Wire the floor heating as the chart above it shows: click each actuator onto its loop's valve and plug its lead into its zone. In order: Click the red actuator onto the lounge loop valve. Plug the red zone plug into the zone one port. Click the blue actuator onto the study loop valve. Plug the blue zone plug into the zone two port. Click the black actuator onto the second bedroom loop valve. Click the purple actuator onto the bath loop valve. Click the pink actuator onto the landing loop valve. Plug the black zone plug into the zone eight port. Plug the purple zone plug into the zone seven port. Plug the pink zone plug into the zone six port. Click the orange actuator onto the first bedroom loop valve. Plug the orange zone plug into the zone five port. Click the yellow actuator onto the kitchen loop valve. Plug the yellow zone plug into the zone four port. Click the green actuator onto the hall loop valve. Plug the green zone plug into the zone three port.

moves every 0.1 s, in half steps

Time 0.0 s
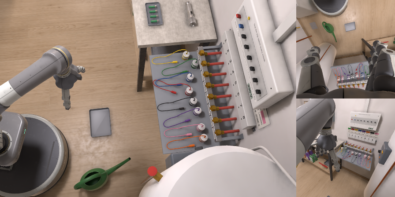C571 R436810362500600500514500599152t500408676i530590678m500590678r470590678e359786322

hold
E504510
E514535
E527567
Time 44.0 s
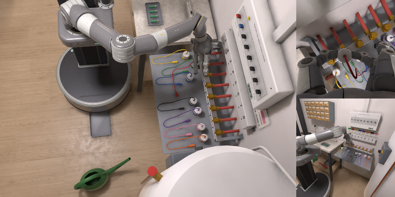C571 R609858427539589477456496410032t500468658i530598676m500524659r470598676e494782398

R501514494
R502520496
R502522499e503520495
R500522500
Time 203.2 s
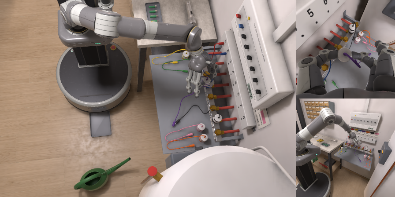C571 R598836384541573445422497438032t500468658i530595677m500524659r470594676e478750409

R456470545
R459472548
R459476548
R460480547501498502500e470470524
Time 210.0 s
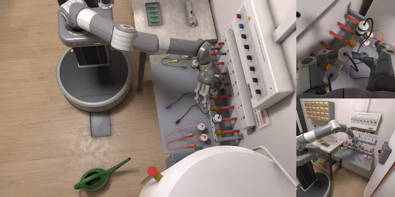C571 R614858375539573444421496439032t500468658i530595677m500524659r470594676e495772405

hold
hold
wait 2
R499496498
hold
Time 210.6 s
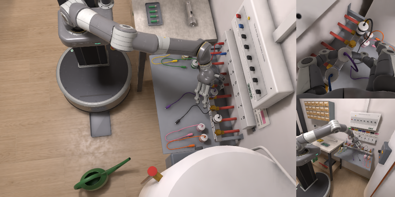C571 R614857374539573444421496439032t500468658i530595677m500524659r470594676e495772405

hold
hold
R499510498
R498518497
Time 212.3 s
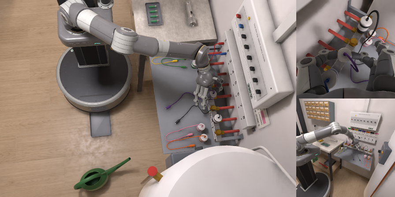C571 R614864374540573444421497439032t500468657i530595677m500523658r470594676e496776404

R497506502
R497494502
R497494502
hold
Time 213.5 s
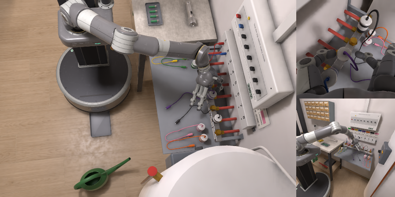C571 R614864374539573444421497439054t500461662i530622659m500538664r470622659e496775404

R500500500i500502498
Rt500501500
Ri500503497r500505496
Ri500505496
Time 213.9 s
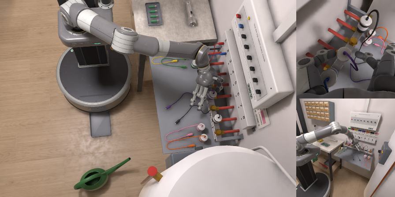C571 R614864374540573444421497439053t500461662i530621660m500537664r470623658e496775404

Rr500502498
Ri500504496
Ri500501499
hold
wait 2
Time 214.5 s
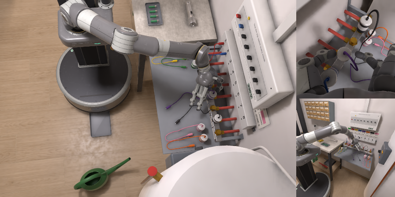C571 R614864374540573444421497439053t500461662i530625657m500537664r470624657e496775404

R492488509
R485472520
R475450520
R470434511500498500500
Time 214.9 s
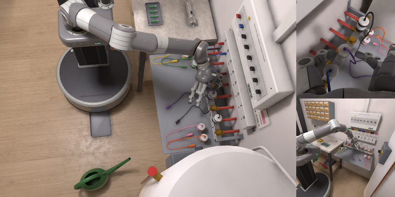C571 R611858377540573444421497439053t500461662i530625657m500537664r470624657e493769405

R472424484499496498500e455456492
R474428457497492500500e448466480
R474458431496484498500e439480464
R473490417496474495500e432498449
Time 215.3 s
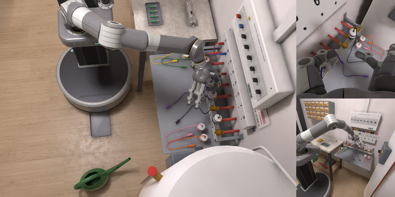C571 R605844369545571446425496434053t500461662i530625657m500537663r470624657e481761401

R473524417495470494500e432518439
R475548423494470492500e439534439
R480562432495474491500e451544444
R479566438497480492500e462550451
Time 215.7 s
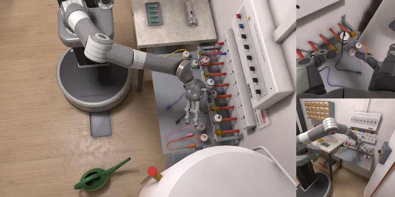C571 R600853352559567454441496419053t500461662i530625657m500537663r470624657e469768388

R479566445496486495500e469552458
R482566451498490497500e477554465
R483566455500494497500
R482562461500496497500
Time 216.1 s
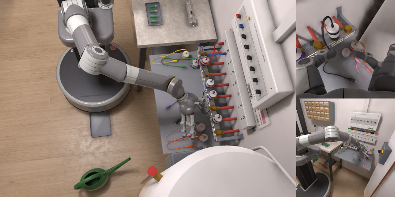C571 R596867341564565458448497415053t500461662i530625657m500537663r470624657e464779380

R485552468
R490538477
R494520489
hold
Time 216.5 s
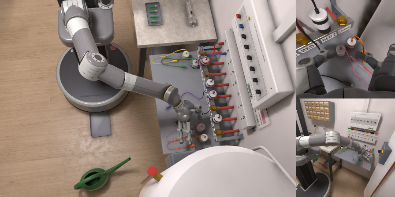C571 R594876336565564459449497414053t500461662i530625657m500537663r470624657e462785378

hold
hold
R509514498
R517530499
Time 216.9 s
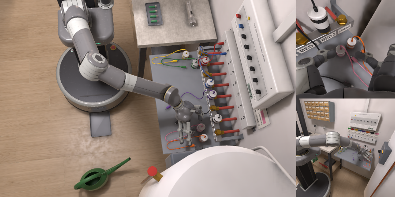C571 R595878336565564459449497414053t500461662i530625657m500537663r470624657e463786377

R524538501e522542495
R527538502
R524538499
R524538499
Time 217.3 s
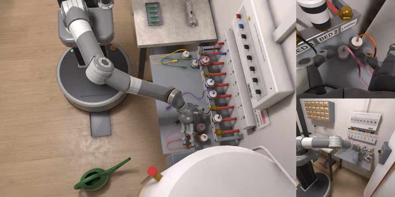C571 R600887336565564459449497414053t500461662i530625657m500537663r470624657e469795377

R522530495
R518520494
R509510495
R503504500
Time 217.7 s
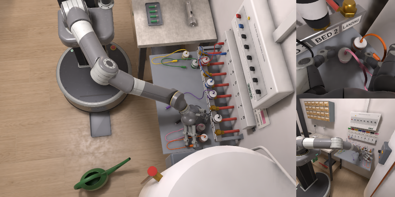C571 R604891335565564459449497414053t500461662i530625657m500537663r470624657e473800378

hold
hold
hold
Rt500503497m500495497
Rt500512496m500487496
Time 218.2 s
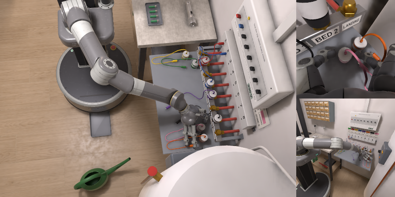C571 R604891335565564459449497414049t500463660i530625657m500535662r470624657e473800378

Rm500488497
Rm500494499
Rt500496501i500499501m500494498
Rt500510495i500495504m500475490r500495504
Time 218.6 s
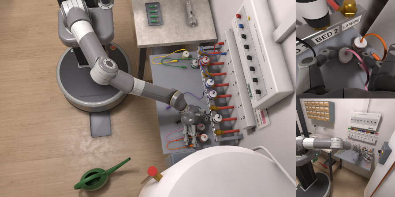C571 R604891335565564459449497414037t500469658i530625657m500529661r470624657e473800378

Rt500518491i500493506m500465482r500493506
Rt500522488i500493506m500465479r500492506
Rt500522489i500492506m500466480r500492506
Ri500492506r500492506
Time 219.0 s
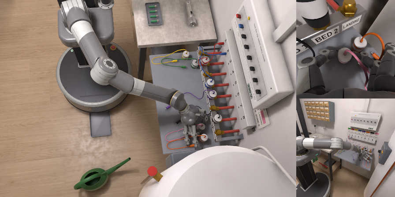C571 R604891335565564459449497414033t500469658i530615665m500524660r470615665e473800378

R500496500i500492506r500492505
R496478501i500492505r500492505
R491458505i500492505r500492505
R484440505i500494504r500492505e480452500
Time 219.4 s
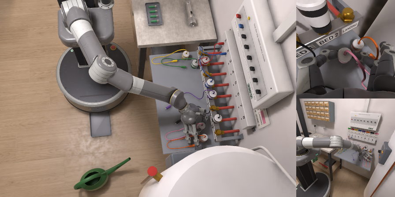C571 R602885335565564459449497414033t500469658i530605671m500524660r470605671e472796378

R478430505500502500500i500494504r500492505e476446501
R477426503i500496502r500493504e474440505
R477424506500502500500i500499500e476434511
R477426506e476436514
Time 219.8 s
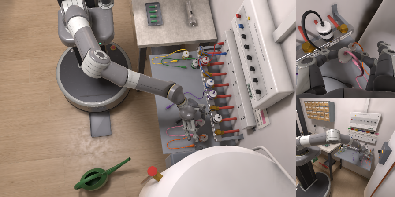C571 R597868336564564457447497415033t500469658i530601674m500524660r470597676e465783380

R477426506501502502500i500498501r500499500e477440516
R478426505e478442517
R481424505500502500500e479444519
R484424502i500498501r500498501e479450519
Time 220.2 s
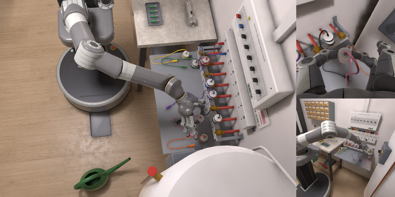C571 R592852337564564456446497416033t500469658i530599675m500524660r470596676e460770383

R486426501e480454520
R489426499e482460519
R493426498e482466516
R496428495e486472514
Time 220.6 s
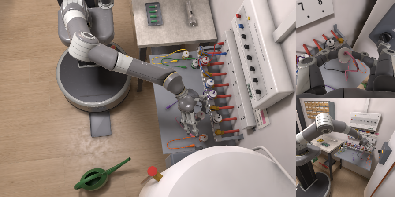C571 R590835337563564456446497416033t500469658i530599675m500524660r470595677e455761388

R499428496e487480510
R501430494
R507430492500498500500
R509432493500496500500
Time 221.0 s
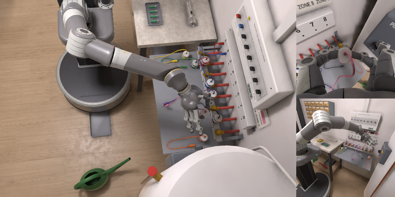C571 R591820336564564457446497416033t500469658i530599675m500524660r470595677e453757389

R510434490
R505434491
R501436494
R489446499500504500500
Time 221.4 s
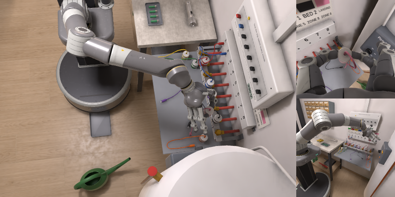C571 R592806334564564458447497415033t500469658i530599675m500524660r470595677e453756390

R474460503500508500500
R462486507500514500500
R456518512500520500500
R463546511498524501500
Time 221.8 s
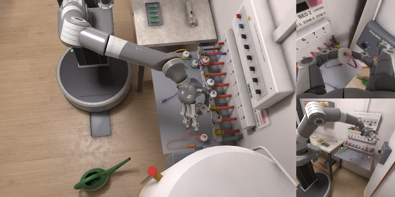C571 R583805336558564450437497423033t500469658i530599675m500524660r470595677e449748396

R471564508498528501500e518474532
R479578506501532502500
R488586504501532502500
R506586501500530500500
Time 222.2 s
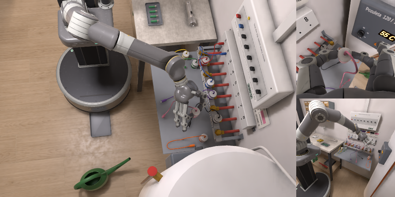C571 R580823336545564438421497439033t500469658i530599675m500524660r470595677e456745402

R519586495500526500500
R536578487500520500500
R548566483500514500500e569564478
R558556483
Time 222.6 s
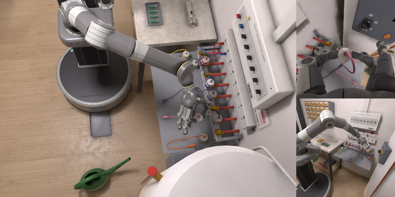C571 R588840333536564433413497451033t500469658i530599675m500524660r470595677e472756399

R561548480498502501500
R564538478
R565534479500496500500
R565532476
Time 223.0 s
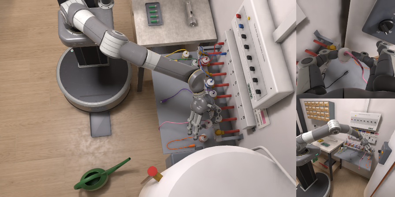C571 R602849328536565433414496450033t500469658i530599675m500524660r470595677e485771396

R565530476499496498500
R567530478499494498500
R562528482
R551522488
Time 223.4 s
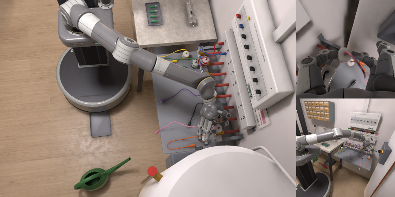C571 R616856324537565434415496448033t500469658i530599675m500524660r470595677e497788399

R539516497499498498500
R521508501
hold
hold
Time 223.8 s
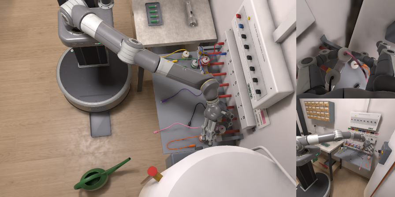C571 R620857324538564434415496447033t500469658i530599675m500524660r470595677e502795402

R500498500
hold
hold
hold
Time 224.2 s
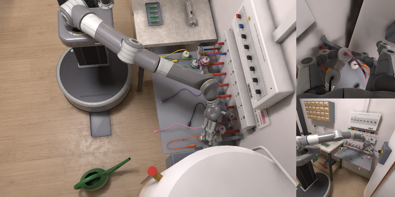C571 R620857324538564434415496447033t500469658i530599675m500524660r470595677e502795402

hold
hold
hold
hold
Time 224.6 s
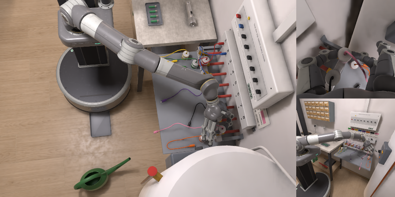C571 R620857324538564434415496447033t500469658i530599675m500524660r470595677e502795401

hold
hold
R500506497
R502516496
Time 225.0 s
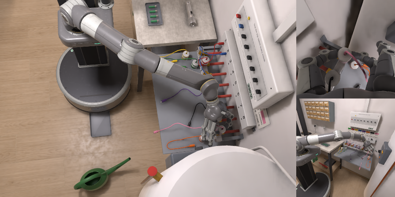C571 R621858323538564434415496447033t500469658i530599675m500524660r470595677e502795402

R502520499
R500518500
R500516500
R500518500
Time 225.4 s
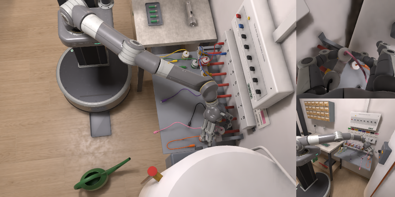C571 R621863323538564434415496447033t500469658i530599675m500524660r470594677e503798402

R500522500
R498524501
R497534500
R500544500
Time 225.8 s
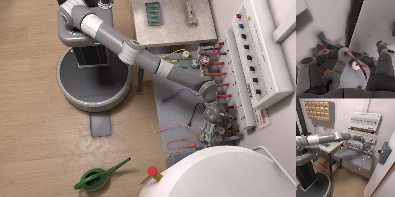C571 R621864323539563433415497447032t500469657i530599675m500525659r470594677e504799402

R500544500
hold
hold
hold
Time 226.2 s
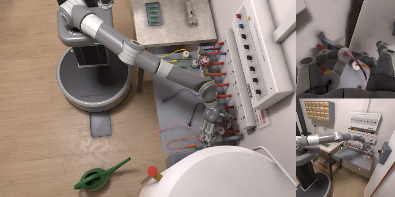C571 R621864323539564433415497447032t500469657i530599675m500524659r470594677e504800402

R498528501
R498516501
R500504500
R500494500
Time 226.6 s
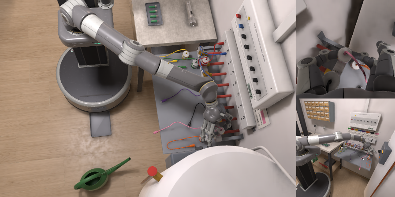C571 R621864323538565434415496447032t500469657i530599675m500524659r470594677e503799402

R500492500
hold
hold
R498496501t500511496i500499500m500481492
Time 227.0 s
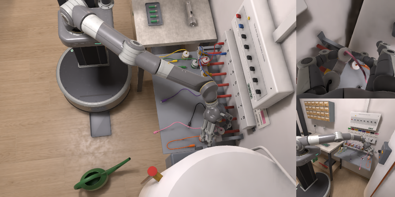C571 R621863323538564434415496447033t500469657i530599675m500524660r470594677e503799402

R498500501t500500499i500501500m500499500
Rt500499500i500501500m500501500
Rt500498500m500502500
Rt500497500i500499500m500502500
Rt500494502i500507496m500509500r500509496
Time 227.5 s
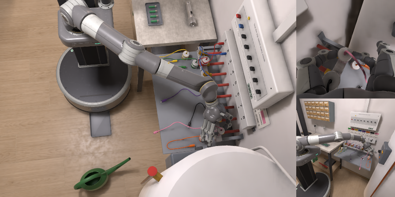C571 R621863323538564434415496447039t500466658i530599675m500527661r470594677e503798402

Rt500491507i500513492m500512504r500517491
Rt500496503i500515490m500509503r500521487
Rt500500501i500513491m500503502r500517488
Rt500502499i500513490r500511491
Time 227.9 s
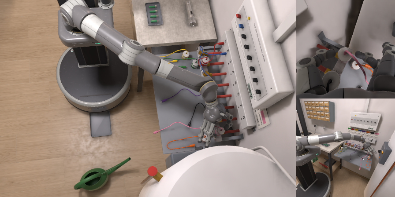C571 R621863323538564434415496447055t500459662i530612667m500538664r470613667e503798402

Ri500510492r500509493
Rr500506495
R499496498t500504496i500504497m500495496
R499478498t500512496m500488497
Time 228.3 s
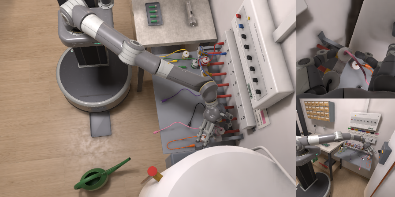C571 R621863323538564434415496447051t500462661i530624657m500536663r470624658e503798402

R497456500m500488497r500501499
R491438505m500494499
R480426510t500493502m500499499
R459432522501504502500t500503500i500502498m500498500
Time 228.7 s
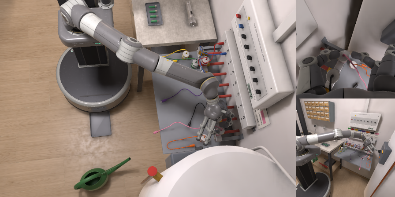C571 R619851324539564434415496447032t500470658i530623658m500526660r470624657e500789401

R437450537501508502500
R423468548502510503500e440410491
R415482554502510503500e445418498
R417506556502512506500m500499500
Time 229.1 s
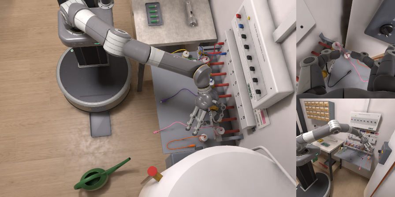C571 R603843334534565432412496453028t500473658i530623659m500524660r470625657e487769399

R419532556503514508500
R428554554503514508500
R433566550502514506500
R442574546502516506500
